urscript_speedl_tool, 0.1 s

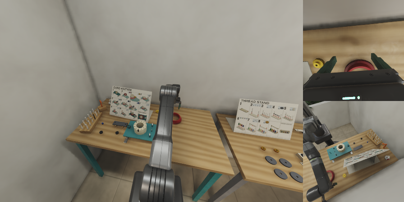R 227 680 857, -1 100 0, 98 1 -20, 110. Base. Camera 1562, 0 57 82, 100 0 0

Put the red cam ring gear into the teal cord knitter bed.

speedl(in_tool([-0.010, 0.001, -0.009, 0.00, 0.00, 0.00]), a=5)
rq_move(0)
set_base([0.000, 0.000, 0.00])
